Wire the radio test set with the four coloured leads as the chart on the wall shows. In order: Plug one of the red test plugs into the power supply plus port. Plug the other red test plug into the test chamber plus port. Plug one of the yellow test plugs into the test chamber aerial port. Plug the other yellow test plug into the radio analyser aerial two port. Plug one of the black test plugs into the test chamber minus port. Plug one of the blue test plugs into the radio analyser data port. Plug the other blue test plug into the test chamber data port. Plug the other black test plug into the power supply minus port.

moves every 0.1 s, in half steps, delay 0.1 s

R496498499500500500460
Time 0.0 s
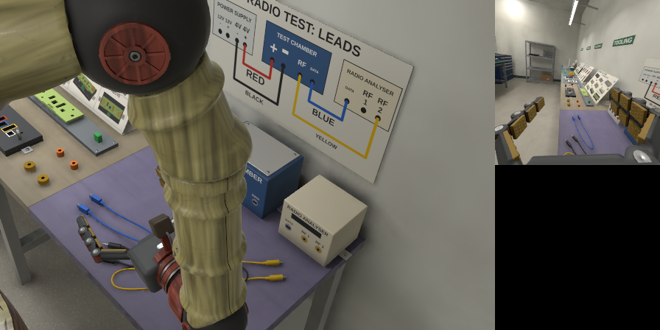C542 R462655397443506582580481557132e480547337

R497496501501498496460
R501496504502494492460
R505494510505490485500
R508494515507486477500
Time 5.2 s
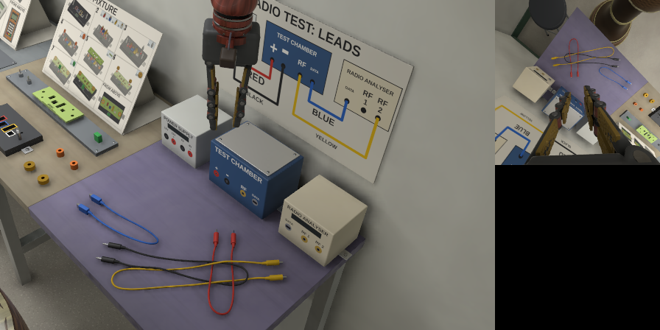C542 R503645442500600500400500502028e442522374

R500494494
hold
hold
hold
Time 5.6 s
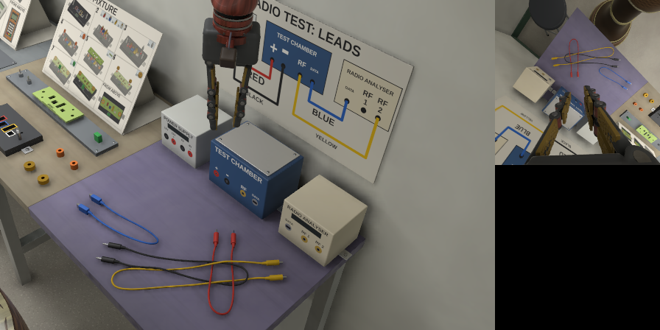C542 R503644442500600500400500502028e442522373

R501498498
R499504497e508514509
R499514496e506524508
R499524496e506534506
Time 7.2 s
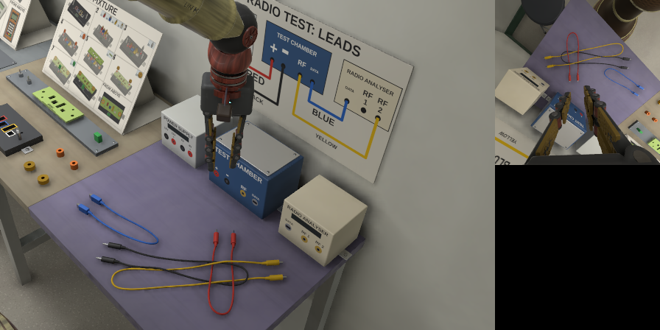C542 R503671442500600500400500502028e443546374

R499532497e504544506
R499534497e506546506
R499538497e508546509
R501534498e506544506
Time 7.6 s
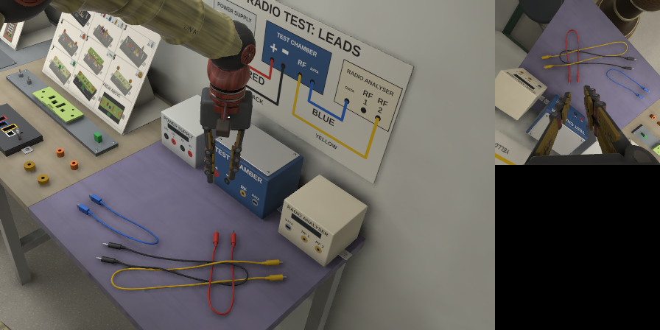C542 R503679442500600500400500502028e443554374

R499534496e506544506
R499534496e506544506
R499532496e506544506
R501532498e506544506
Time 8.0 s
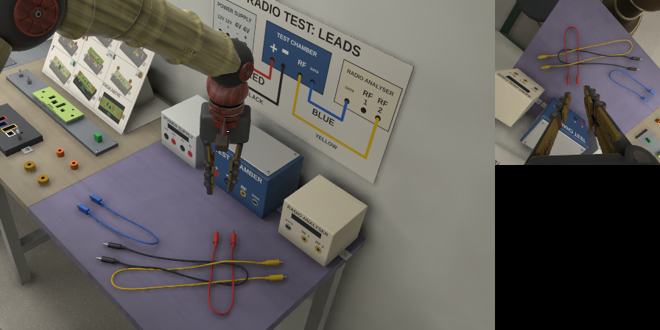C542 R503687442500600500400500502028e443562374

R501534498e506544508
R499534497e506544508
R499536497e506544506
R499536497e506544506
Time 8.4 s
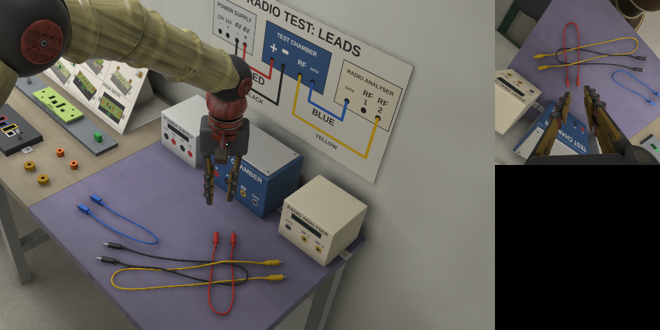C542 R503694442500600500400500502028e443570374

R499536496e506544506
R501532496e506544506
R501534496e506544506
R501532498e506542506
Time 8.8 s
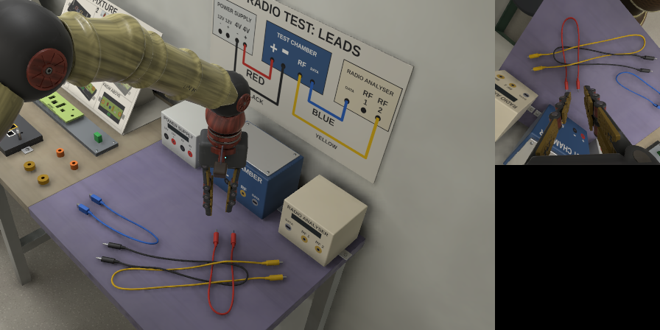C542 R503702442500600500400500502028e443578374

R499532497e506542508
R499530497e506542506
R499534497e506542506
R499532497e506542506
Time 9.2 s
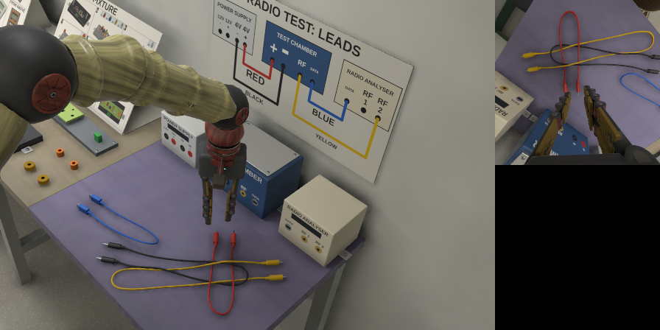C542 R503710442500600500400500502028e443585374

R501530498e506542506
R501530498e506542506
R499530496e506540506
R499524496e505536504
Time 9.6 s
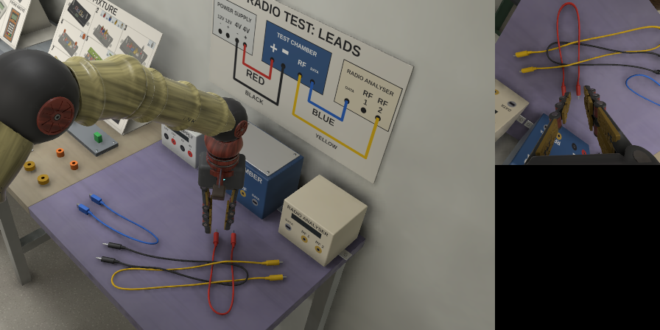C542 R503717442500600500400500502028e443593374

R499514497e503532503
R501506498
hold
hold
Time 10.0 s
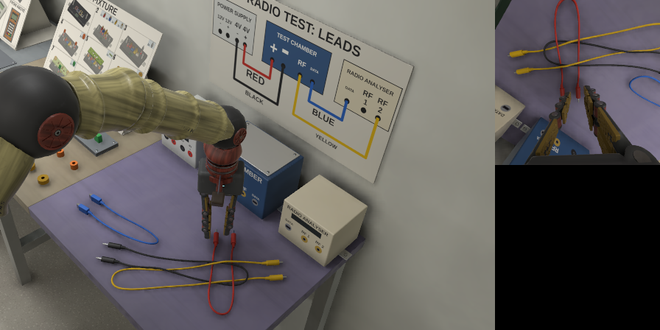C542 R503720442500600500400500502028e442598373

hold
R499498497
R499498497500500500492
R497502495
R499510491
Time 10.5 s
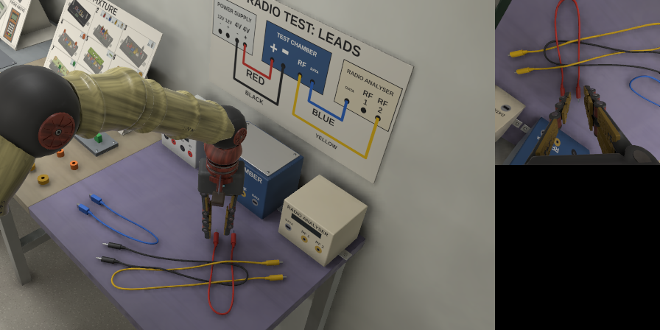C542 R503720442500600500400500502028e442598374

R497522489
R497530489
R498530493
R499524496
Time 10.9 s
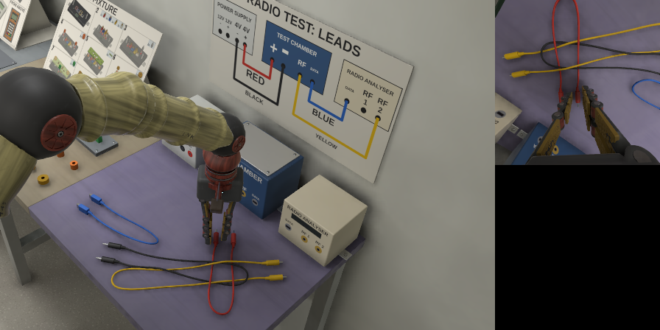C542 R502725441500600500400500502020e443599374

R499514497
R499508497
hold
hold
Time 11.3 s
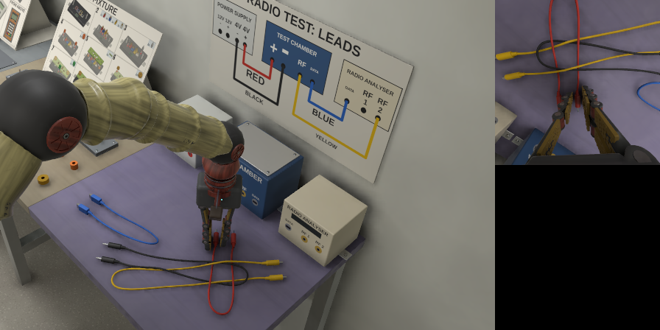C542 R502728440500600500400500502020e444600375

hold
R499504497500500500490
R499504497500500500490
R499504497502500501490
hold
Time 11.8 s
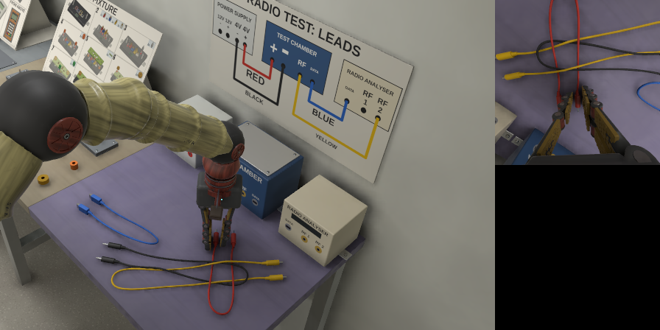C542 R502728440500600499400500502020e444600375

hold
R499504497500498500490
R501504496501498498493
R499502496501500498494
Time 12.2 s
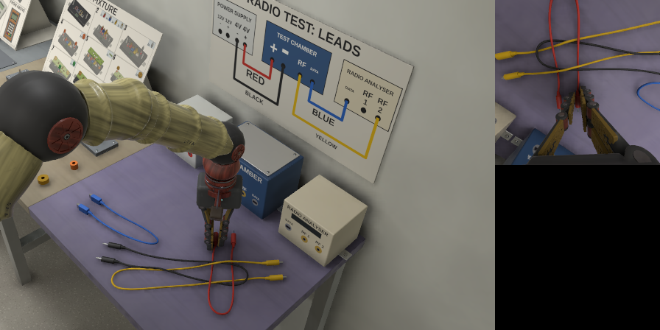C542 R502729441500600500400500501011e444600375

R499502496500500500495
R501502496500500500495
hold
hold
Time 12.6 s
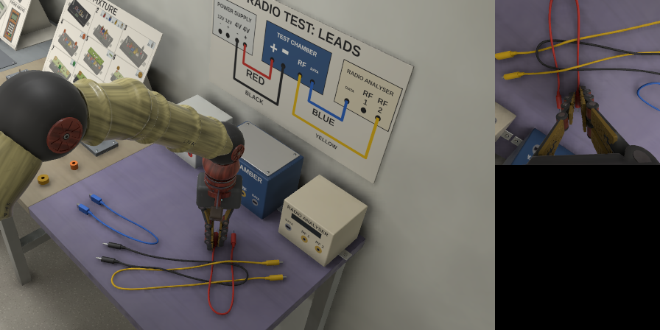C542 R502729441500600500400500502010e444600375

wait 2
R499492496
R499480497
R497464503503502497500
R493454510508504494500
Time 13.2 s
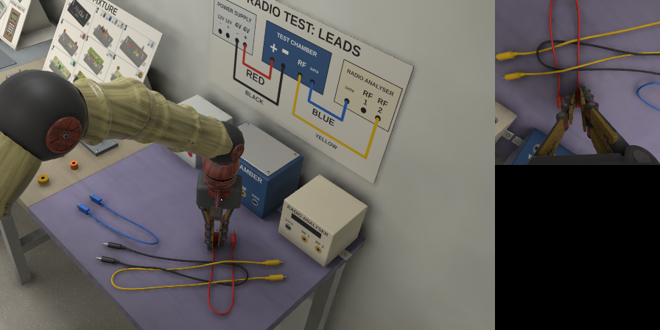C542 R502728440500600500400500502010e444600375

R483458520516510490500
R477468533521514486500
R471474543524518485500
R467476550527522488500
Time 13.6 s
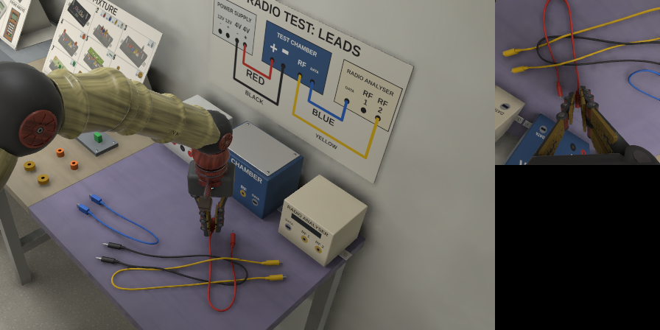C542 R499720445507599509401507508010e437595370

R463476557528524492500
R459476562527526494500
R455478569523528501500
R449482574521530507500
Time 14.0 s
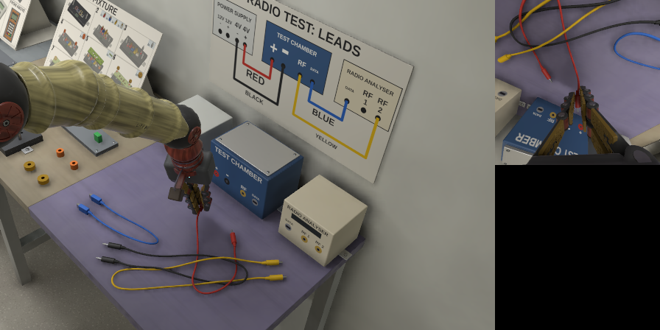C542 R492716457518595525404511527010e429592368

R448486578513530512500
R448492576505530516500
R450496570496528520500
R455502563489526522500
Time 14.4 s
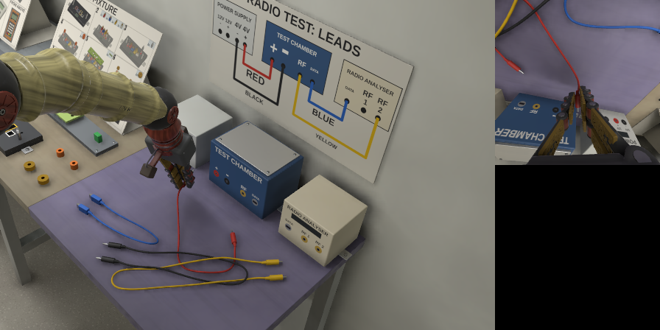C542 R481714473518594529412502548010e426593374

R459502556484524522500
R463504549481522519500
R470506543477518518500
R476508536476516515500
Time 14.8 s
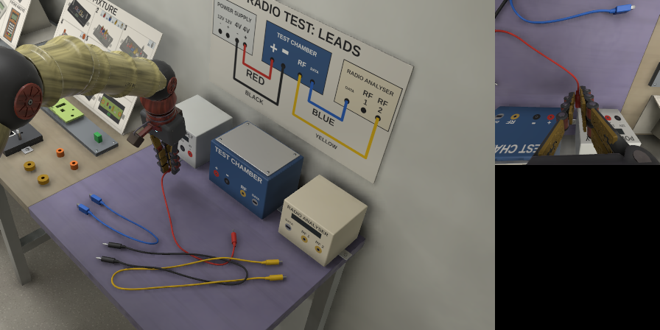C542 R473715486508598516423496563010e428600388

R488514532479512512500
R500516525487508506500
R509516518495504503500
R510510509
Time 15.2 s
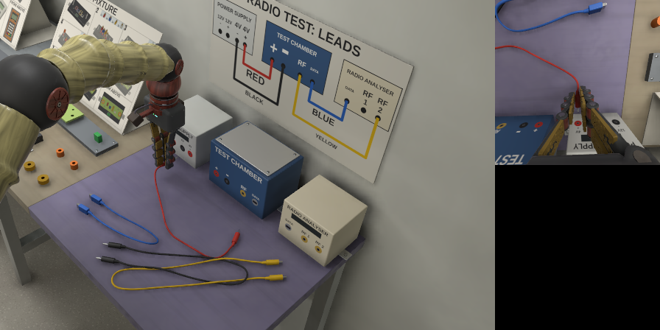C542 R470718493500600501429500570010e432611401

R507504504500500500500
hold
hold
hold
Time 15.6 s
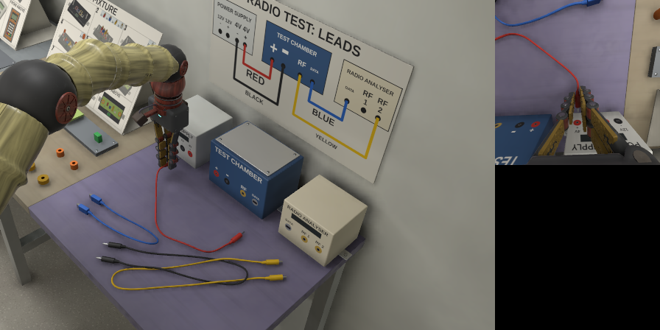C542 R471720495500600500429500571010e433614403

hold
hold
hold
R499494496
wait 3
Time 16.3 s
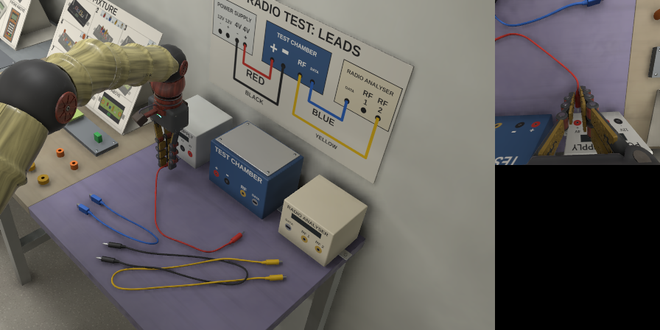C542 R471720495500600500429500571010e433614403

hold
R506496502
R511496506502498501500
R518498510
R521498513502498501500
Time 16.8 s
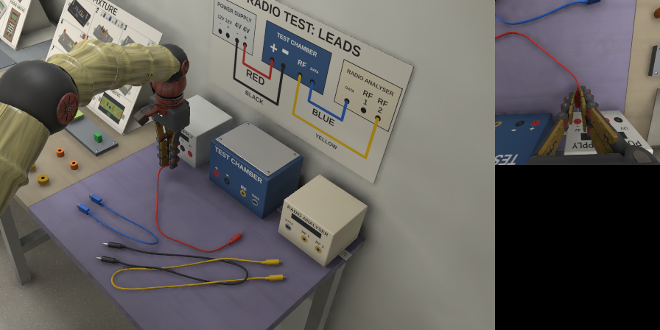C542 R472720496500600500429500570010e433615404

R519496512
R515496511
R512494510
R510496507
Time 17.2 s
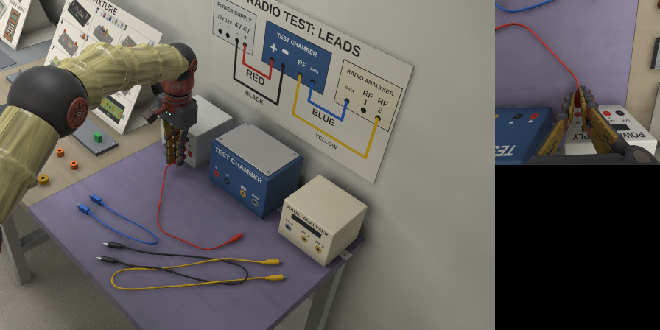C542 R476720499499600500428499570010e436618406

R512496510
R513496512
R513496512
R512496510
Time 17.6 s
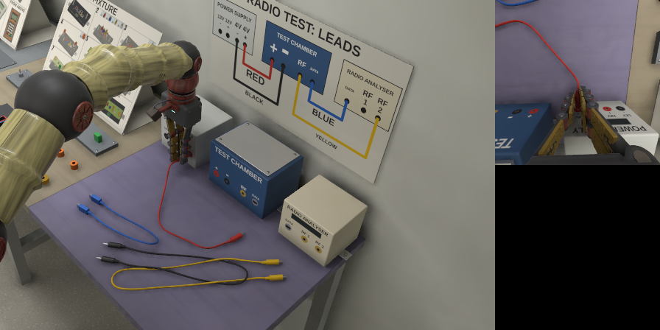C542 R478720501499600500428500570010e438622409

hold
hold
R500496500
R496496494
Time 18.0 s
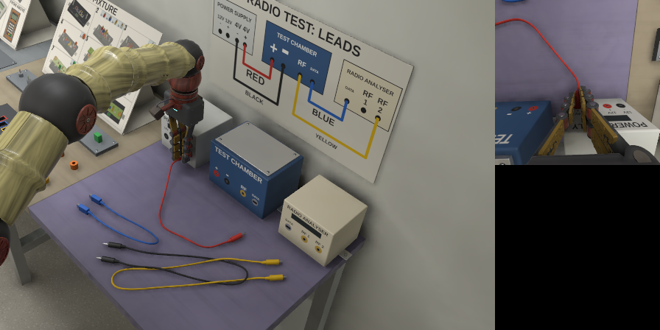C542 R479720502499600500428500570010e438622409

hold
R496496492
hold
hold
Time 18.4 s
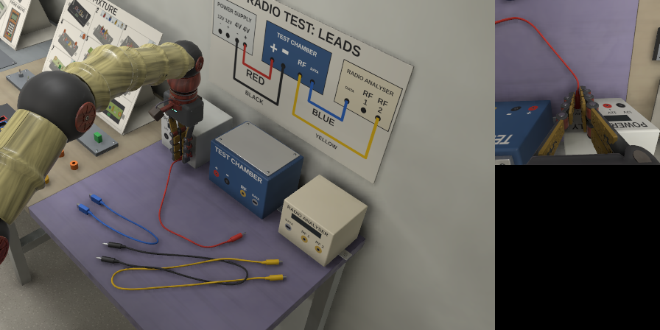C542 R479720502500600501428499570010e438621408

R497494495498500499510
R497494495498500499509
hold
hold
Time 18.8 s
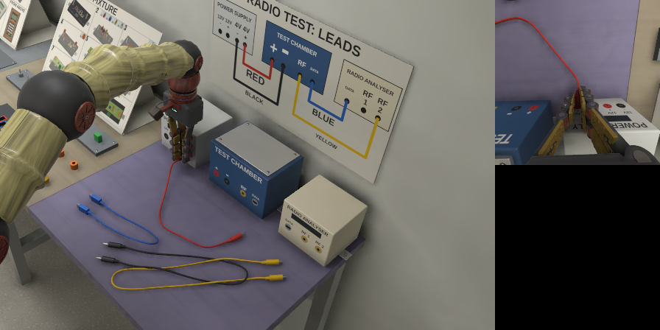C542 R479720502501600500428500570010e437621408

R501496498
hold
R501498498
hold
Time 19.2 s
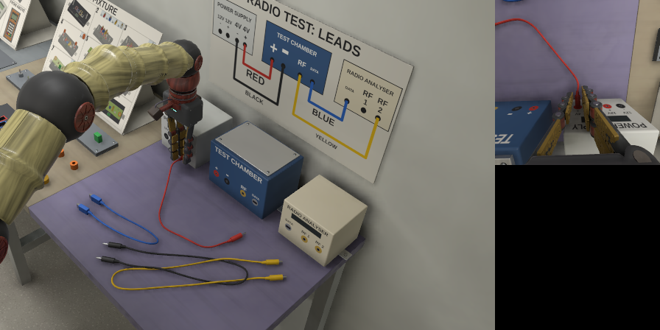C542 R479720502500600500428500570019e437621409

hold
R497488495
R498478493502500501500
R500468487507500498500
R504464480512500495500
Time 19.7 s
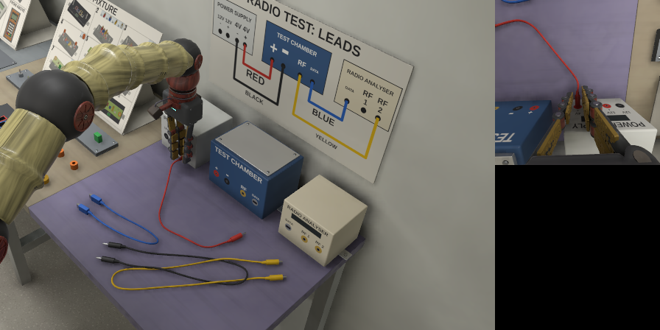C542 R479719502500600500428500570019e437620408

R512470470518502491500
R521478461525504487500
R530488447530506484500
R535488438530506484510
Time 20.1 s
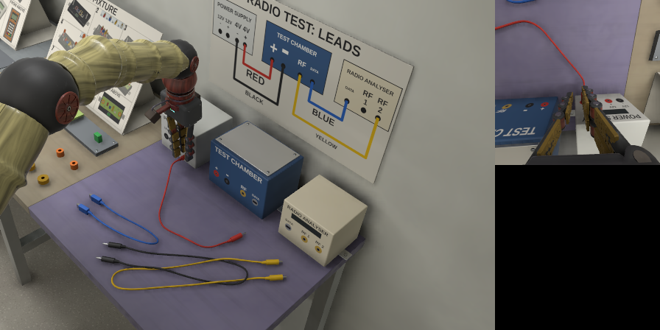C542 R481714496506599513429495570019e434609397

R541492425526506483500
R550492417524508485500
R552496410514510488500
R553498406506510494500
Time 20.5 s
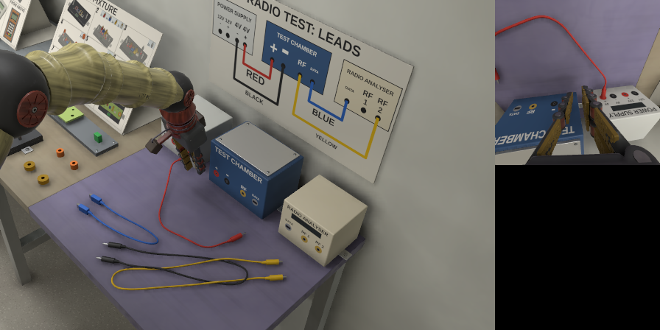C542 R489712482518593532431489572020e431597379

R553504406494508500500
R553508406486508506500
R550510409477508512500
R544512415474508517500
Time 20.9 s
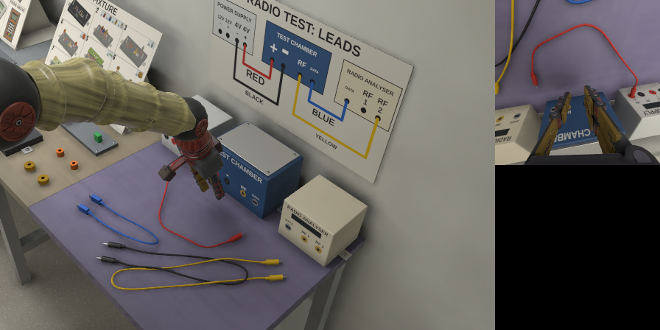C542 R500713463521593530436490576029e433594370

R538510426471508520500
R531510436470506522500
R524512451474504521500
R519514462480504517500
